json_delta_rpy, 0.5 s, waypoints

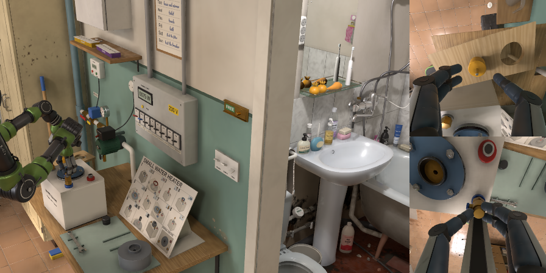R 484 7 270, 0 -1 -100, 9 -100 1, 12, tips 0 -14 145, 12 14 146, -12 14 146. L 649 322 227, 0 0 -100, 92 -40 0, 56, tips 0 37 145, 12 -36 147, -12 -36 146. Base. Camera -408 -1610 1207, 68 62 -40, 67 -74 1

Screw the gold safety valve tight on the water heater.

{"right": {"position": {"x": 1.5, "y": -0.3, "z": 1.4}, "rotation": {"roll": 0.5, "pitch": 0.2, "yaw": -54.0}, "grip": 0.00, "thumb": {"thumb_x": 0.0, "thumb_y": 0.7, "thumb_z": 0.2}, "index": {"index_x": 0.0, "index_y": 0.6, "index_z": 0.3}, "middle": {"middle_x": 0.0, "middle_y": 0.6, "middle_z": 0.1}}, "left": {"position": {"x": -0.3, "y": 0.0, "z": 0.1}, "grip": 0.45, "thumb": {"thumb_x": 0.0, "thumb_y": 0.3, "thumb_z": 0.0}, "index": {"index_x": 0.0, "index_y": 0.0, "index_z": -0.8}, "middle": {"middle_x": 0.0, "middle_y": 0.1, "middle_z": 0.0}}, "base": {"forward": 0.3, "left": 0.1, "turn_left": 0.0}}
